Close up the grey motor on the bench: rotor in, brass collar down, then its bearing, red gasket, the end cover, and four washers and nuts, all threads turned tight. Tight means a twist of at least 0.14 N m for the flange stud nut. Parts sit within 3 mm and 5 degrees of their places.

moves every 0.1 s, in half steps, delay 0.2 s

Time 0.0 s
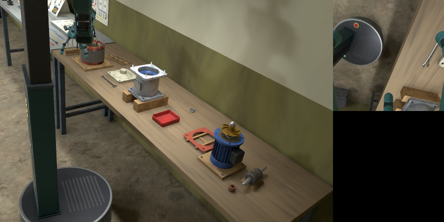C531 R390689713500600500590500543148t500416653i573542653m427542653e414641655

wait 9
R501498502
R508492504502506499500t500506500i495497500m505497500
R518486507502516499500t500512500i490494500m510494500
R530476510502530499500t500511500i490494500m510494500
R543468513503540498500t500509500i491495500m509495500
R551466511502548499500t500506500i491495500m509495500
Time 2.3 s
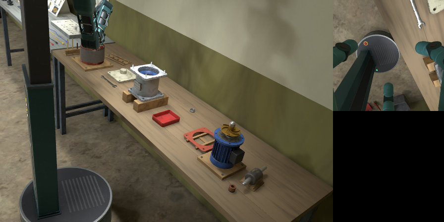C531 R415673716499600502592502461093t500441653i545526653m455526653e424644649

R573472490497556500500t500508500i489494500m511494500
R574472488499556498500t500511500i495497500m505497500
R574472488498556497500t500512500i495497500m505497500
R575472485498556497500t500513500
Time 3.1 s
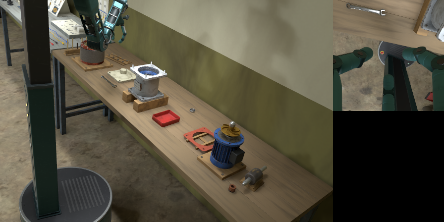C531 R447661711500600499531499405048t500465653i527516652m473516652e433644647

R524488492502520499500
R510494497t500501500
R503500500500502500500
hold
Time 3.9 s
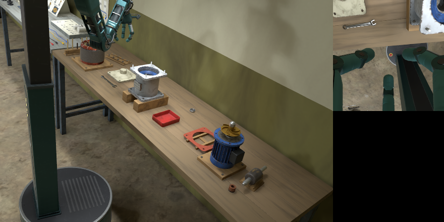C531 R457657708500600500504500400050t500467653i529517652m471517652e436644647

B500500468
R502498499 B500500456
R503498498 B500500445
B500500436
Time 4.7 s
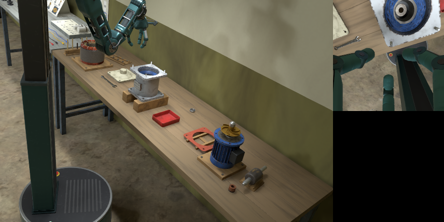C531 R482657690500600500477500403050t500467653i529517652m471517652e444644637

B500500427
B500500432
B500500440
B500500449
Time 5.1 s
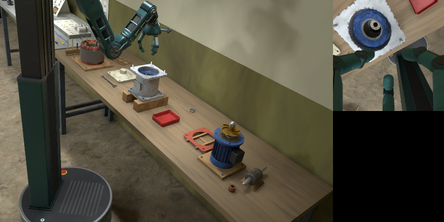C531 R499657670500600500456500410050t500467653i529517652m471517652e451644627

R498500501 B500500460
B500500472
B500500486
R500500503500498500500 B502500495
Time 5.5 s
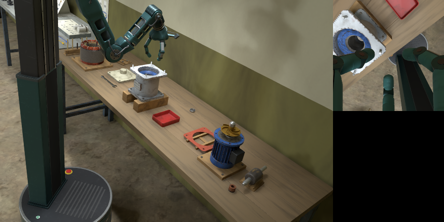C531 R507657655500600500444500417050t500467653i529517652m471517652e454644619

B507500495
B516500488
B525500480
B533499473
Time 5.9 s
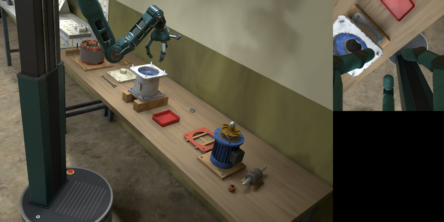C531 R509657652500600500442500418050t500467653i529517652m471517652e455644617

B539499466
R505502496 B546498461
R500500497 B553498457
B558498454
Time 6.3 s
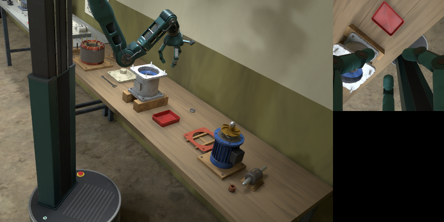C531 R528657639500600500435500424050t500467653i529517652m471517652e469644609

B562497450
R504502495500502500500 B566497445
B568496445
R500500497 B570496443
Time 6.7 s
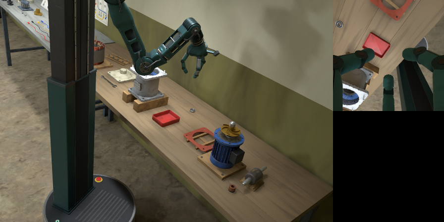C531 R557657613500600500425500434050t500467653i529517652m471517652e493644593

B571496443
B570496445
B568496445
B566496447
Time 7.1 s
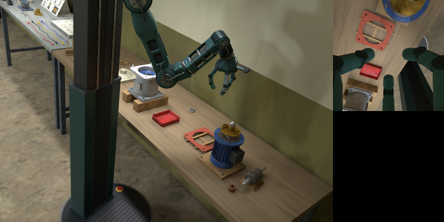C531 R585657576500600500414500449050t500467653i529517652m471517652e518644568

B563497450
B558497454
B552497458
B547498463
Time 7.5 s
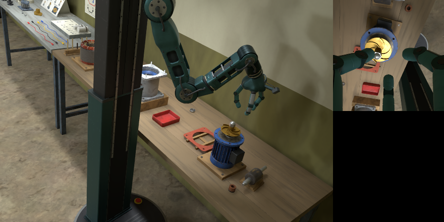C531 R606657539500600500407500463050t500467653i529517652m471517652e538644541

B540498470
B533499474
B525499481
B517499487
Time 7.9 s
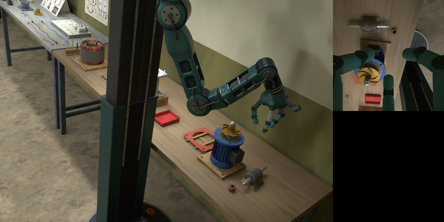C531 R616657511500600500403500474050t500467653i529517652m471517652e550644520

R498498507 B508499493
hold
hold
hold
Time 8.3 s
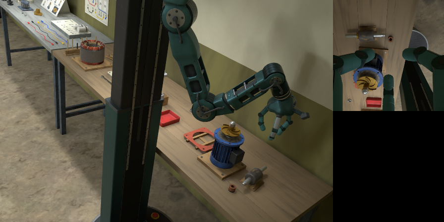C531 R619657503500600501403500477050t500467653i529517652m471517652e554644512

R500500500500498500500
hold
hold
hold
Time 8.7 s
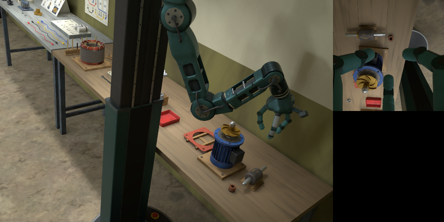C531 R618657504500600500403500476050t500467653i529517652m471517652e554644512

hold
B500500500
R502500496494496499500
R506502485489488499500
